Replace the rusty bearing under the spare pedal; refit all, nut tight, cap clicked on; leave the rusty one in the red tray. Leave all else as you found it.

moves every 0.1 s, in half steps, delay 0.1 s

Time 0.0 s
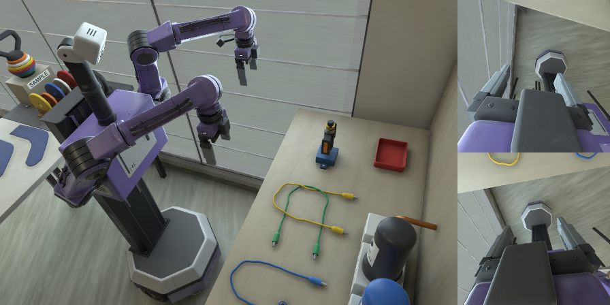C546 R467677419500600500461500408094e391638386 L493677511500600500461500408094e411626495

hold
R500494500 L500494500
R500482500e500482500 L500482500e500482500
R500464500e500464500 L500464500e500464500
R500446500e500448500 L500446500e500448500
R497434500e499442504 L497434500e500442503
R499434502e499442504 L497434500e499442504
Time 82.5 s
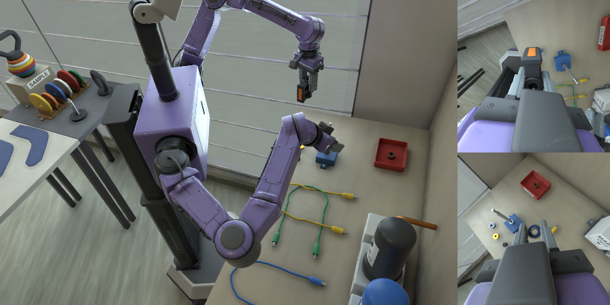C546 R557693434562571533547500412029e485672344 L545687498500600500560500420035e475612539

R520490643500508500500e597488614
R519496638501508498500
R514512612
R509526579501504498500
R505526544
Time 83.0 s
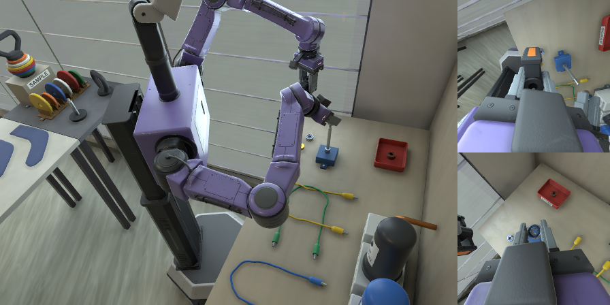C546 R561693460564571530543500410029e501670365 L545687498500600500560500420035e475611539

hold
hold
hold
hold
hold
hold
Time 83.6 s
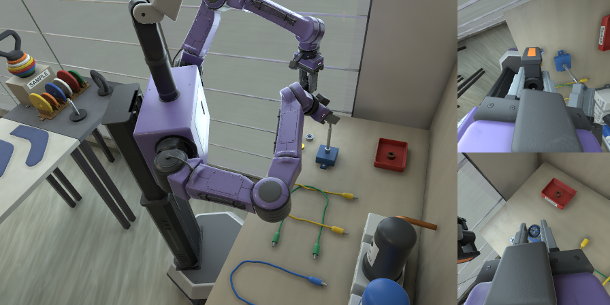C546 R561695463564570530542500409029e502670367 L545687498500600500560500420035e475611539

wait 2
R498508499
R498520499
R498532499e498520499
R498538499e498522499
R500540500e499526502
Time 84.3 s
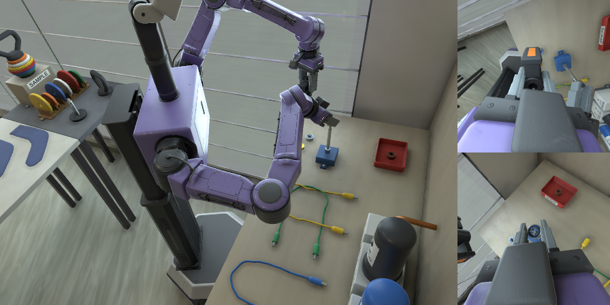C546 R561699462564570530542500409029e501673366 L545687498500600500560500420035e475611539

R500546500
R500558500
R498574499
R498592499e493544496
R501614498e493552502
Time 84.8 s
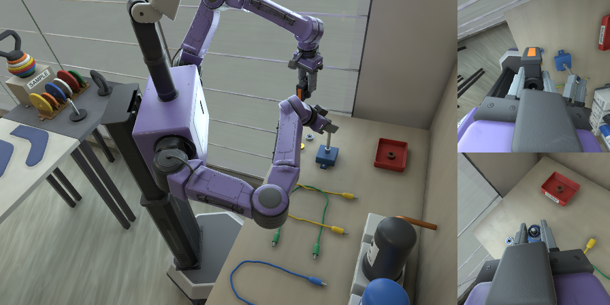C546 R561708462567568531542500409029e501678365 L544686498501600500560500420035e475611539

R501620498e493552505
R501616498e493546505
R501598498e495538506
R501582498e496530507
R501568498e496526507
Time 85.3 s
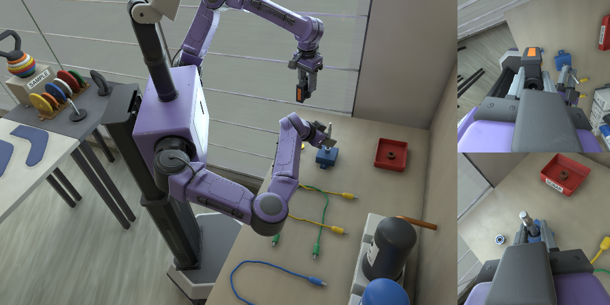C546 R561724462566568531542500409029e499686366 L544687498500600500560500420035e475611539

R501562498
R501550498
hold
hold
hold
hold
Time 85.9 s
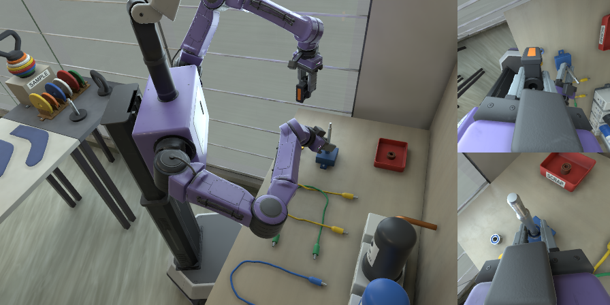C546 R561729462566568531543500409029e499688366 L544687498500600500560500420035e475611539

R501516498
R501506498496500507523
R501504498
R504494501
hold
R493490499
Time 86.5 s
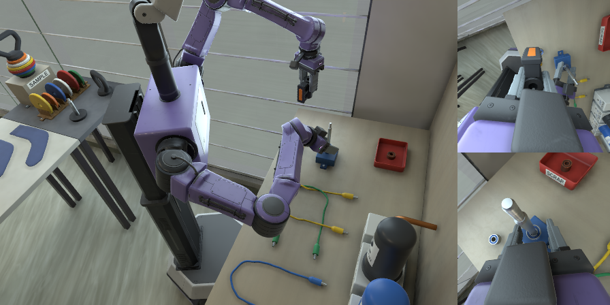C546 R561729462564571530543500409052e499687366 L545687498500600500560500420035e475611539

R481478492
R464460480
R449438459e478476449
R442424435 L500498497
R457430405 L505498478
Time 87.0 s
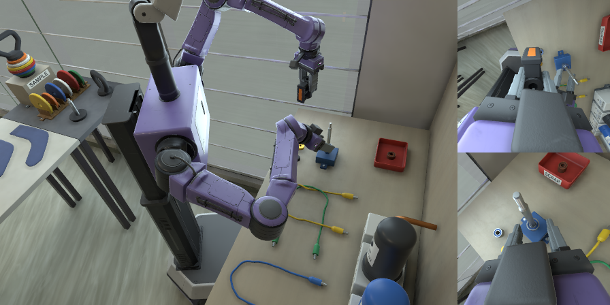C546 R554721457564571530543500410052e496683359 L545687498500600500560500420035e475611539

R481442381 L515498455
R502458365e416472402 L530500425
R514464357e406474407 L539500405
R517468354e398478413 L543500392
R517468357e401478428 L544500387
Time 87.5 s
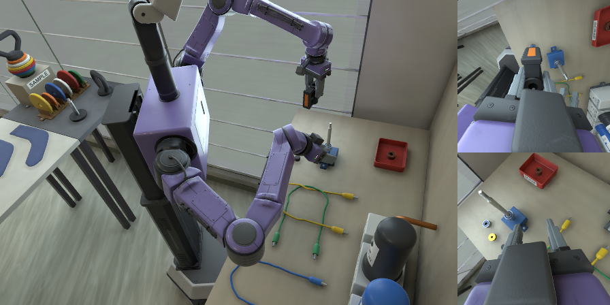C546 R554711430564571530543500410052e479676340 L551687483500600501560501420035e482614528

R514470373 L542500386
R513476393 L541500390
R509484428 L534508411
L525516437
L513514466
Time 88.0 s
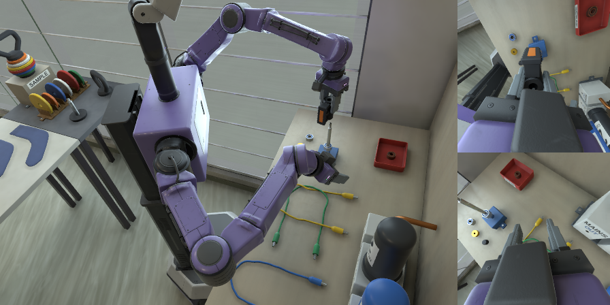C546 R556706410564571530543500410052e465673331 L559688463500600501560501420035e490622511

L506508487
hold
hold
hold
hold
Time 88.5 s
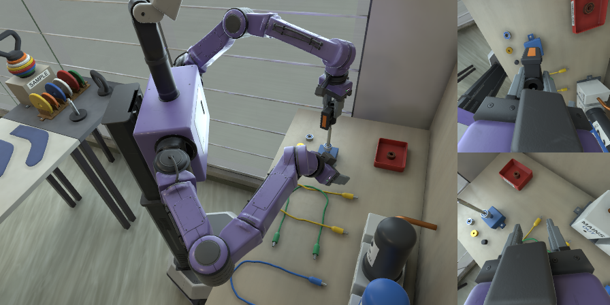C546 R556706410564571530543500410052e465673331 L559689461500600500560500420035e491624509

hold
hold
hold
L499508502
L499520502
L499530502
